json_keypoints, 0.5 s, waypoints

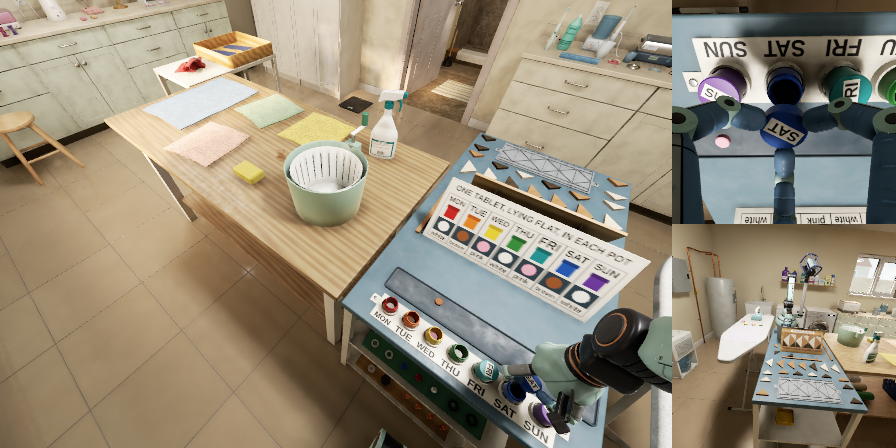R 334 -3 68, -1 0 -100, 54 84 0, 33, tips 0 -24 132, 21 13 131, -21 13 131. Base. Camera 38 256 665, 51 38 -77, 60 -80 0
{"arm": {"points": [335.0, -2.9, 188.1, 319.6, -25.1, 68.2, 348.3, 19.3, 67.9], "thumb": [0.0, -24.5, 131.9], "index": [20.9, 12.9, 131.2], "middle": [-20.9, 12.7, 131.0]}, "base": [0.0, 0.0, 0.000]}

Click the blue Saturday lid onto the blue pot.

{"arm": {"points": [322.7, -2.6, 168.3, 311.3, -18.7, 48.4, 332.1, 13.3, 48.2], "thumb": [0.0, -9.5, 122.9], "index": [-2.2, 0.9, 114.2], "middle": [1.1, 0.5, 114.0]}, "base": [-0.1, 0.0, 0.000]}
